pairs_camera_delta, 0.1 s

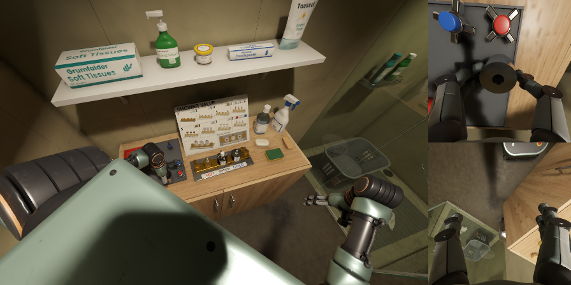R 435 268 606, 0 59 81, -85 -43 31, 126, tips 0 -75 146, 12 74 147, -12 74 147. L -253 182 829, 0 59 81, 29 77 -56, 50, tips 0 33 145, 12 -34 146, -12 -34 146. Base. Head 32 54. Camera 1661, 0 -59 -81

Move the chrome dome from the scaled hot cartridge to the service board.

R: position x=+0 y=+0 z=+0 | L: position x=+0 y=+2 z=+1 rotation rx=+0.1 ry=-0.1 rz=+0.1 grip=+2 thumb thumb_x=+0 thumb_y=+2 thumb_z=+0 index index_x=+0 index_y=-1 index_z=+0 middle middle_x=+0 middle_y=-1 middle_z=+0 | base forward=+0 left=+0 turn_left=+0.0
